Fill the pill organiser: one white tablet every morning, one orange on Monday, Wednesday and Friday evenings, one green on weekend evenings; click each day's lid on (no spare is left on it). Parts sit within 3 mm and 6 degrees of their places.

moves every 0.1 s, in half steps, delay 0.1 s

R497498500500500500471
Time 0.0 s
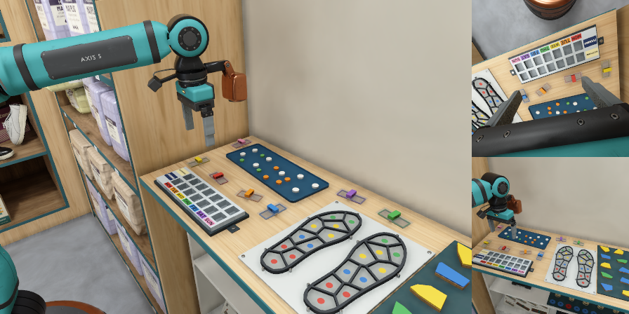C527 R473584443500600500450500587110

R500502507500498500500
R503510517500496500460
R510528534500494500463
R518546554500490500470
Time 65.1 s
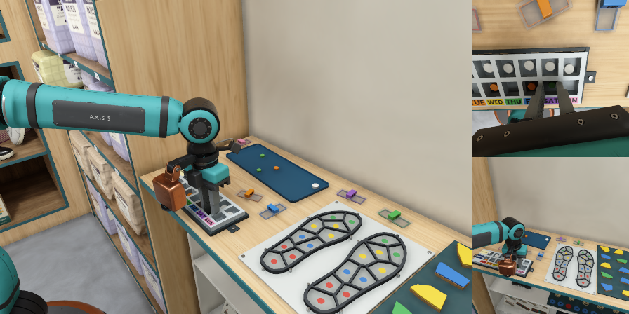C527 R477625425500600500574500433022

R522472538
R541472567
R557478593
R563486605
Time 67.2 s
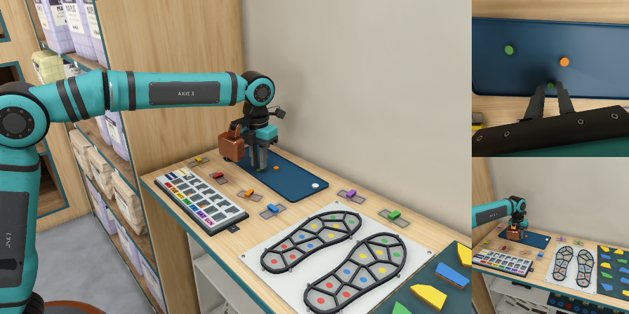C527 R509626475500600500574500433022

R497510500
hold
R498500499
R498498499500500500477
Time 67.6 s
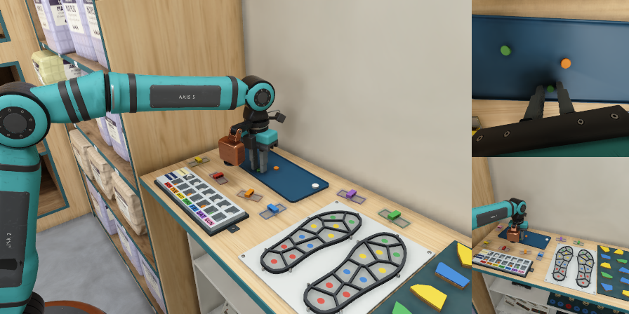C527 R509628475500600500574500433022

hold
hold
hold
R497494500
R495480494
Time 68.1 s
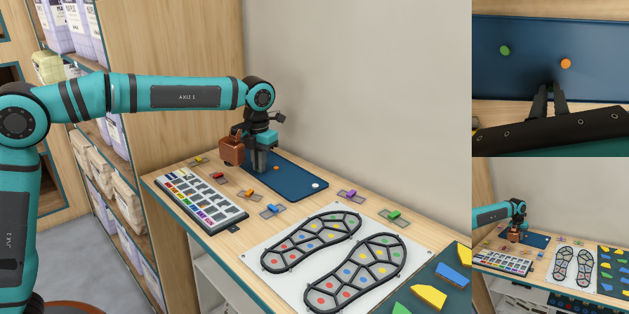C527 R509628475500600500574500433012

R490466483
R476454454
R462454422
R450464397
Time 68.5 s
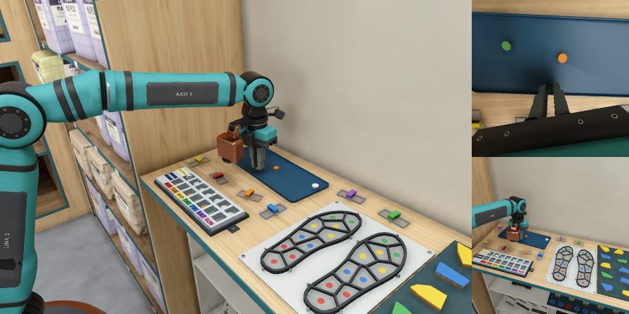C527 R506623470500600500574500433012

R446476385
R446490382
R446496382
R443500382
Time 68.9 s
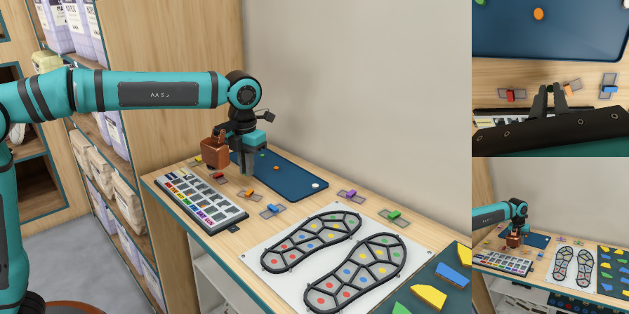C527 R497619450500600501574500433012

R442502384
R444504385
R447508390
R455514407
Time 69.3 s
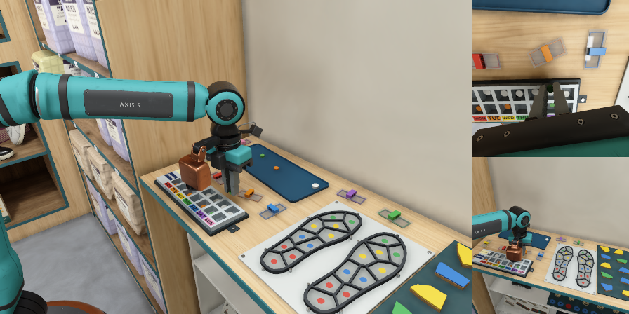C527 R487620429500600501574500433012

R464520429
R478522458
R489522480
hold
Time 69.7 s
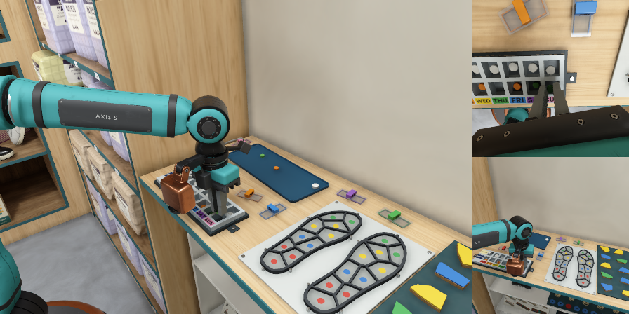C527 R482624417500600500574500433012

R499506502
hold
hold
hold
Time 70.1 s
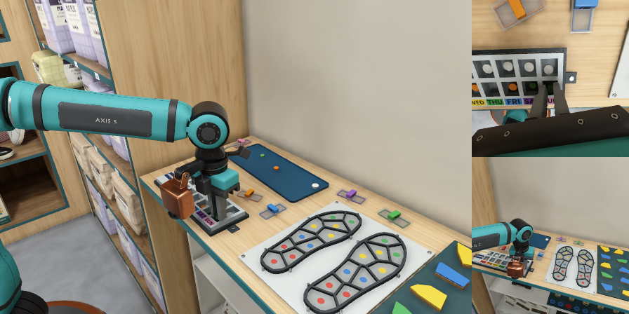C527 R482625417500600500574500433012

R497496500500500500514
hold
hold
hold
R495492504500504500474
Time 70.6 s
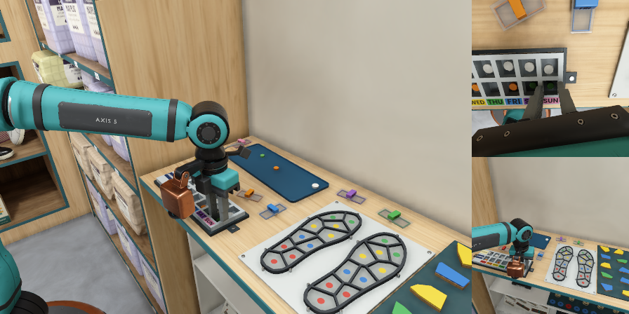C527 R482625417500600500574500433026

R489478512500510500500
R480478525500520500500
R470492540500532500500
R470512540500532500500
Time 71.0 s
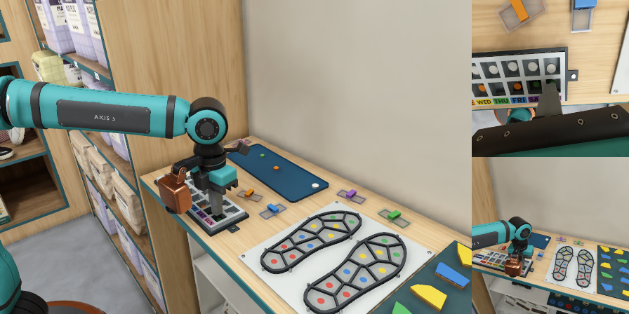C527 R480622420500600500569500427000

R479524527500522500500
R490524510
R496520502
R497510500
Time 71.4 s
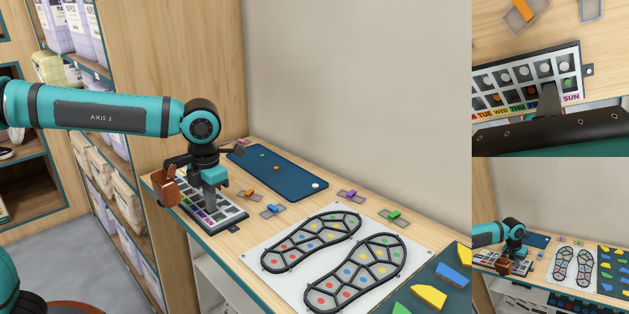C527 R477627424500600500559500419000

hold
R497500500
R493500503
hold
R493500503
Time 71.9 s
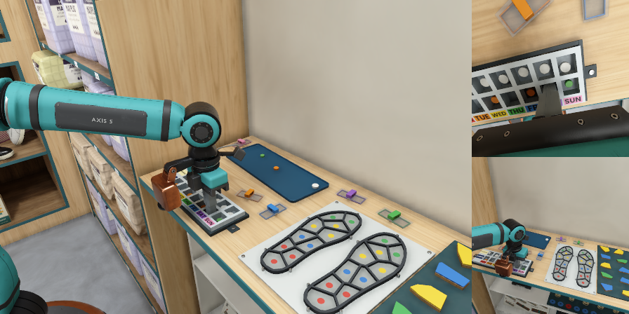C527 R477627424500600500559500419000

R496494502
R497482500
R498472503
R499466509
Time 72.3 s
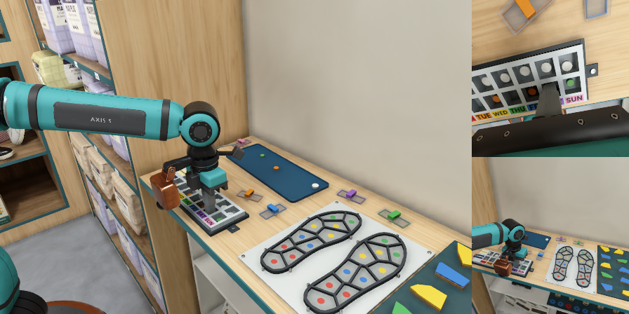C527 R476626425500600500559500419000

R504470529
R513476555
R515494566
R512514560
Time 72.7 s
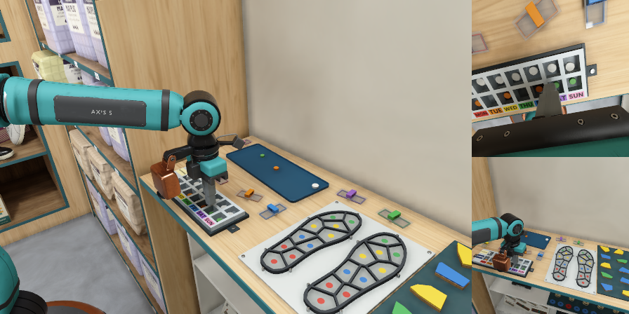C527 R478621431500600500559500419000

R505528538
R501528520
R500522507
R499514502
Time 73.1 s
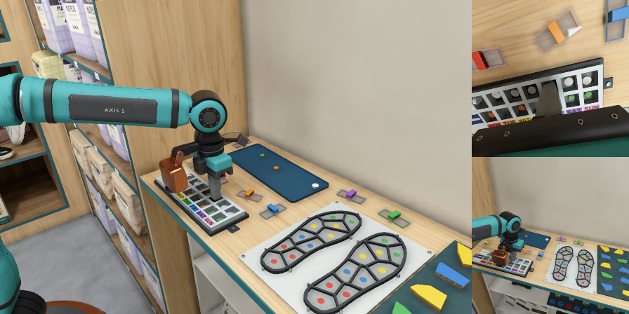C527 R479626438500600500559500419000

R498508499
hold
R497500498
R495500497
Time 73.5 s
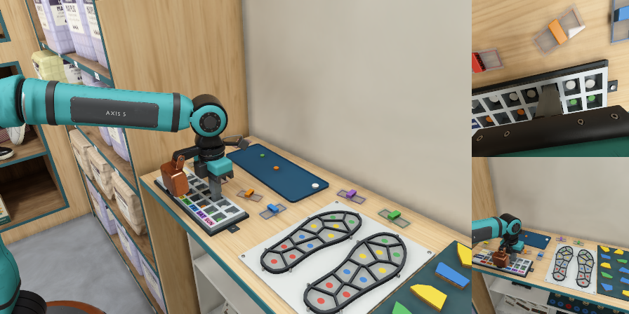C527 R479627438500600500559500419000

hold
hold
R496494499
R496482499
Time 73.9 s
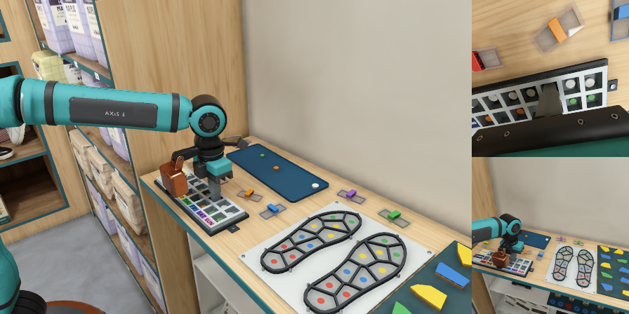C527 R479627437500600500559500419000

R501472496
R506466487
R520470468
R538476441
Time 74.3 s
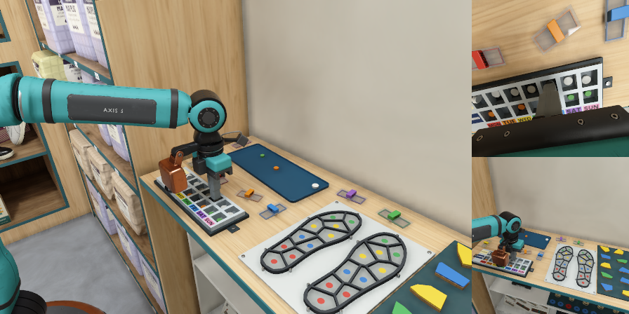C527 R480623436500600500559500419000

R548492428
R545512432
R530526453
R514528476
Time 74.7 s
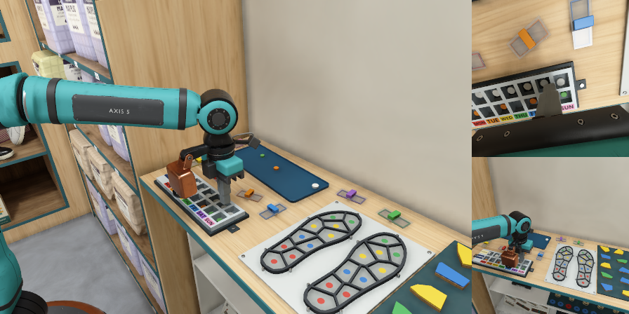C527 R488623424500600500559501419000

R503522492
R497514500
R499510502
hold
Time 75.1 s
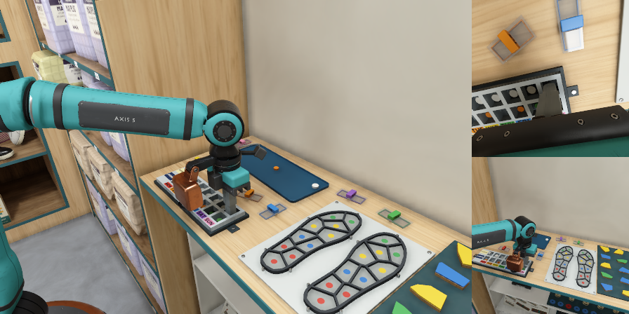C527 R489627423500600500559500419000

hold
hold
R503500502
R507500505
R507500505
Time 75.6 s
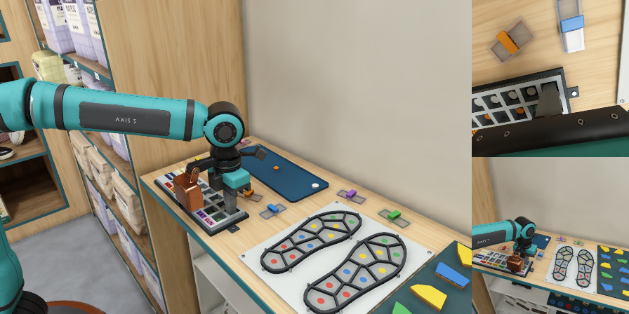C527 R490627423500600500559500419000

R503498502
R500488500
R497478500500498500500
R491470509500488500500
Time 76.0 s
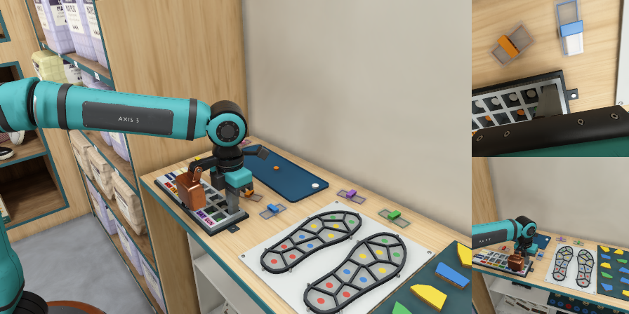C527 R490626423500600500559500419000

R482472522501474498500
R467476543501446498500
R451480563500422500500
R439484577500404500500
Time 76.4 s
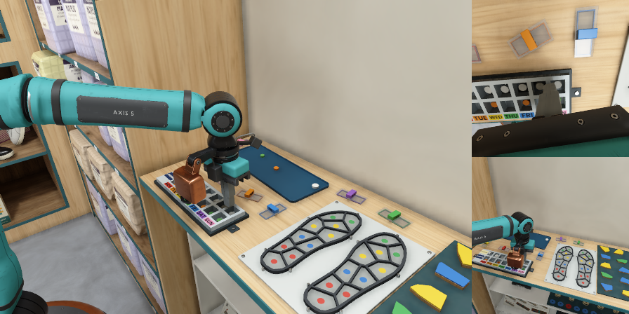C527 R486622429500600500579500439000

R434490583500400500500
R435494586500400500500
R434496588500400500500
R435498586500400500500
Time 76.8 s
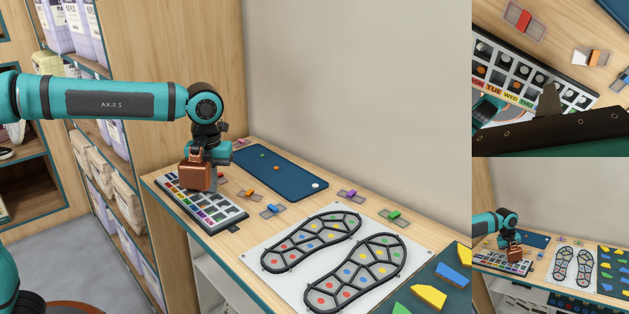C527 R475621445500600499600500497000

R436502582500402500500
R444510570502410501500
R455518557502426501500
R473526535503454500500
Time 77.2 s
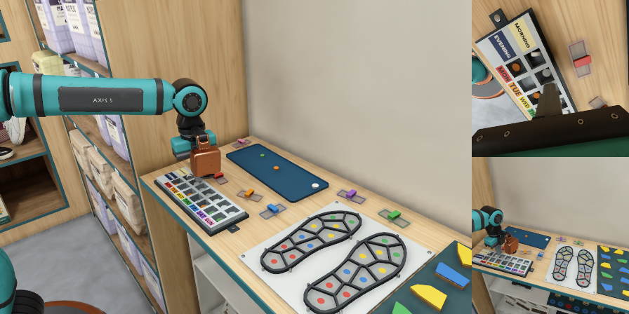C527 R465623458500600499586501551000

R487528515501478498500
R496522502
R498516499
R498506499
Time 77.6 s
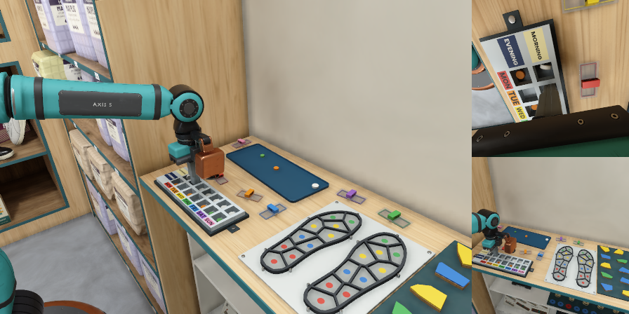C527 R463627460500600500580500560000

hold
R497500493
R495500489
hold
R496498495
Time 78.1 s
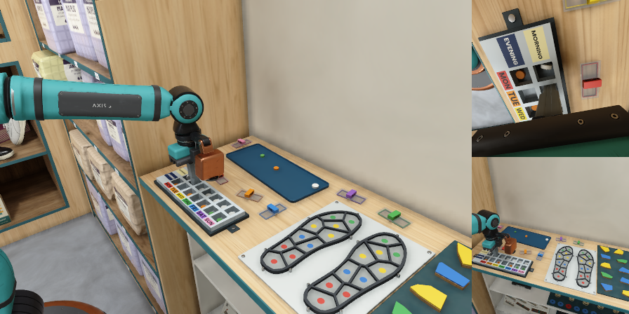C527 R463627459500600500580500560000

R498488499
R497476500
R493466507
R486466520
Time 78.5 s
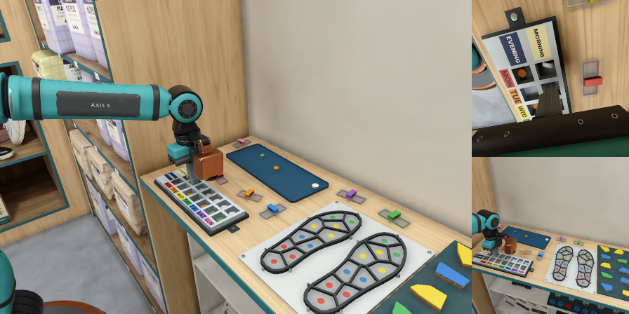C527 R463625459500600500580500559000

R474484540
R468504553
R473522542
R485528521
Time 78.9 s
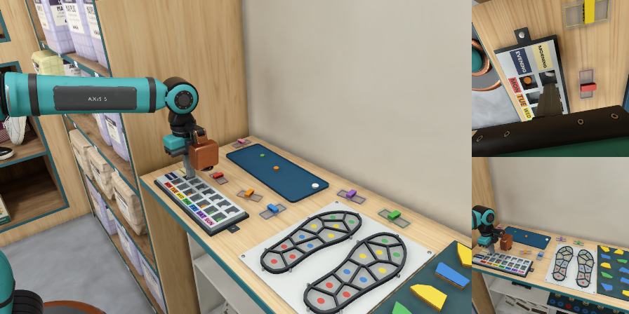C527 R458623466501600500581500559000

R495524504
R497522500
R500522500
R498522499
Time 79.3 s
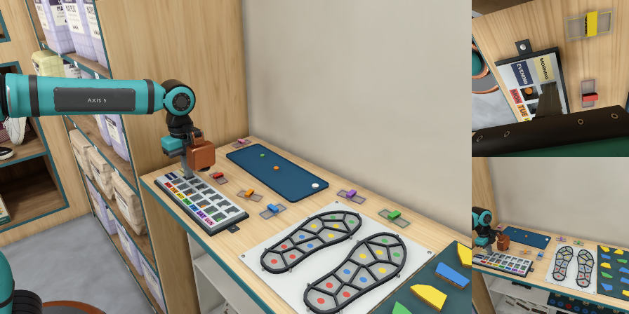C527 R458625467501600500581499559000

R500522493
R499522487
hold
R498520489
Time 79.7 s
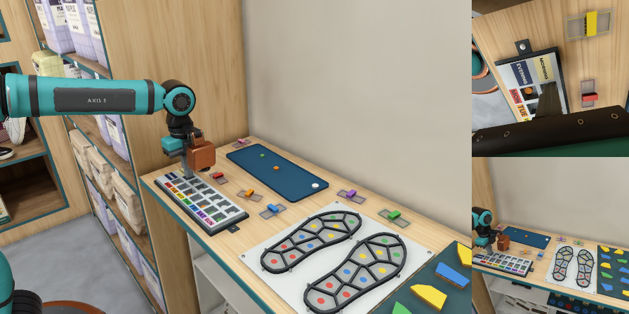C527 R458625467501600501580499559000

R499510492
R497498493
R490484490
R482474487
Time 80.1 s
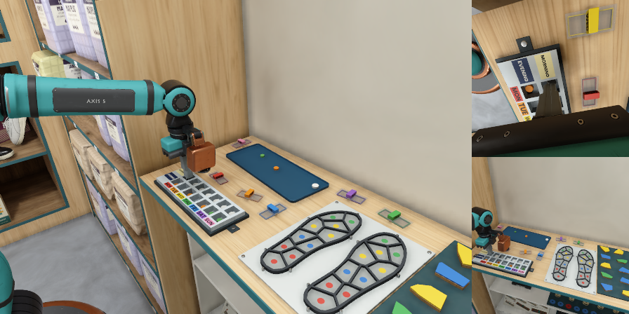C527 R458625466500600500581499559000

R482474487
hold
hold
R498498499
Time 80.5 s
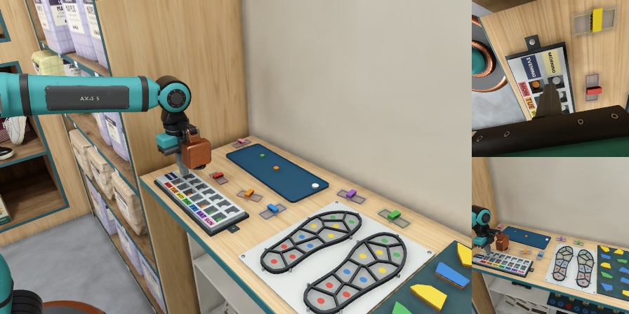C527 R455621464501600500581500559000

hold
hold
hold
hold
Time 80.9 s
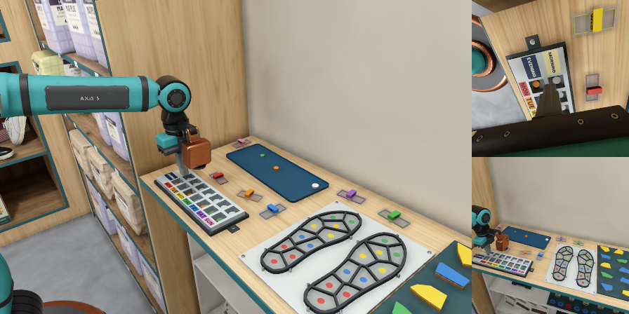C527 R455621464500600500581500559000

R500498497
hold
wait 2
R475508487
R457518475
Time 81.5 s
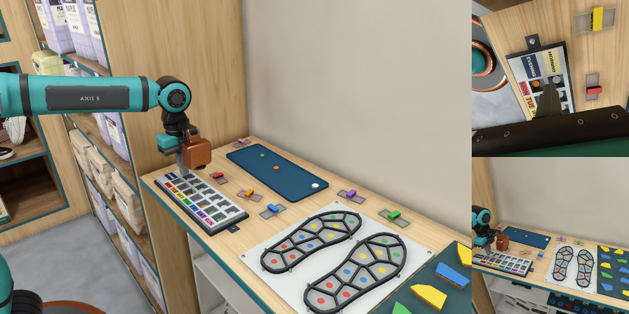C527 R455621464500600500581500559000

R457526475
R476526486
R494524498
R500516500
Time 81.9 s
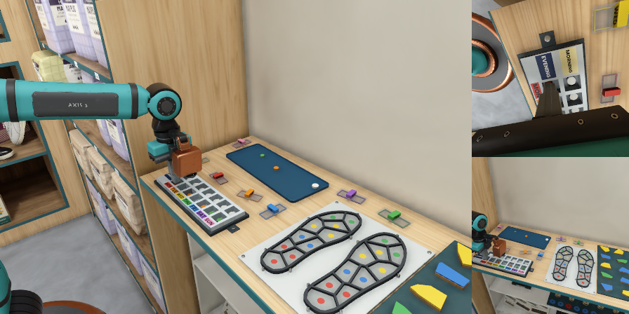C527 R449626460501600500581500559000

hold
hold
R503502502
R505502503
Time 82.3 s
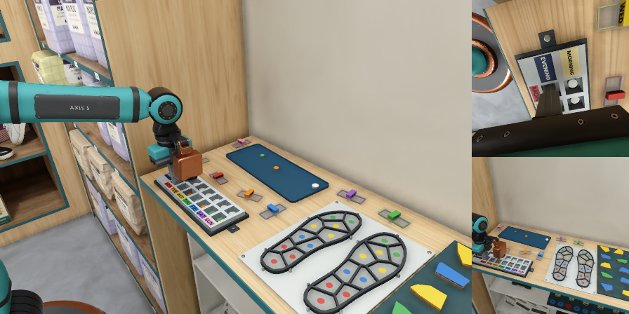C527 R450627461500600500581500559000

R506500502
hold
R500488500
R500476500
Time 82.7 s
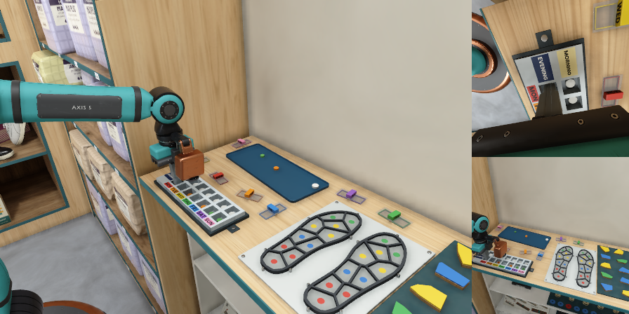C527 R451627461500600500581500559000

R500462500
R498460499
R498470499
hold
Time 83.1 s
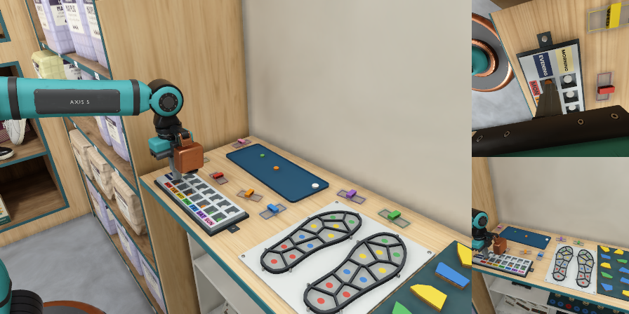C527 R451621461501600500581500559000

hold
hold
R506492502500488500510
R517486504500470500514
